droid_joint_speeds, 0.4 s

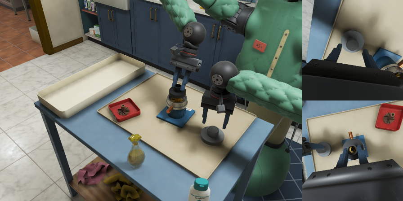R joints -46 141 52 134 -99 55 79, 627 -96 154, 44 12 -89, 26 -97 0, 28. L joints 92 42 -88 124 -88 92 108, 616 89 81, 0 0 -100, 45 -89 0, 64. Torso joints 467. Camera 1229 475 715, -50 -62 -61, -77 63 -1

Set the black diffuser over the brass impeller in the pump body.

[-0.01, 0.00, -0.01, 0.00, -0.03, -0.01, 0.02, 0.78, 0.00, 0.00, 0.00, 0.00, 0.00, 0.00, 0.00, 0.42, 0.000]
